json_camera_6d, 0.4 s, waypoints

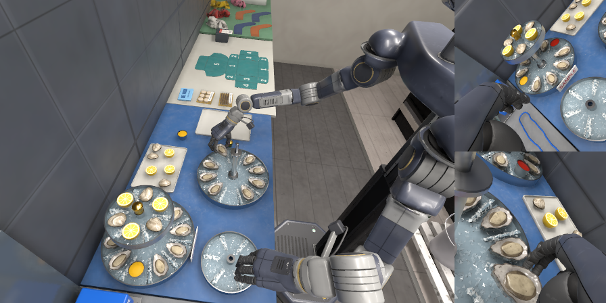R -31 -19 1140, -7 68 73, -86 33 -39, 44, tips 15 16 124, 24 75 126, 6 75 125, -10 42 56, -22 42 51. L 91 289 569, -7 68 73, 90 36 -25, 96, tips 15 12 123, 21 -106 124, 4 -106 125, -13 -107 122, -28 -104 102. Base. Camera 910, 6 -68 -73
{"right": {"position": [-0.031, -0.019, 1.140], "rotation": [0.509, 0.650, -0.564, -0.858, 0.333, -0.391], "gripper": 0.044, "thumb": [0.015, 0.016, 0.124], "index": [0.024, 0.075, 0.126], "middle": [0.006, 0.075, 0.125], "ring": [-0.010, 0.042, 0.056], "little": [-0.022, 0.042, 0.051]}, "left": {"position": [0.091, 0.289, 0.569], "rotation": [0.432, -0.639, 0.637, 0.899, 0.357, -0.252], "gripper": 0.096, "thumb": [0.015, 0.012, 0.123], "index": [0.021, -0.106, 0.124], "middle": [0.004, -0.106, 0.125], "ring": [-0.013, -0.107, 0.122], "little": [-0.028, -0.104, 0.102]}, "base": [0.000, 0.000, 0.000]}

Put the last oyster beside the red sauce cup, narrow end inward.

{"right": {"position": [-0.035, -0.006, 1.154], "rotation": [0.523, 0.644, -0.558, -0.850, 0.344, -0.400], "gripper": 0.030, "thumb": [0.015, 0.028, 0.123], "index": [0.024, 0.068, 0.125], "middle": [0.006, 0.069, 0.124], "ring": [-0.010, 0.041, 0.057], "little": [-0.021, 0.041, 0.052]}, "left": {"position": [0.091, 0.289, 0.569], "rotation": [0.432, -0.639, 0.637, 0.899, 0.357, -0.252], "gripper": 0.096, "thumb": [0.015, 0.012, 0.123], "index": [0.021, -0.106, 0.124], "middle": [0.004, -0.106, 0.125], "ring": [-0.013, -0.107, 0.122], "little": [-0.028, -0.104, 0.102]}, "base": [0.000, 0.000, 0.000]}
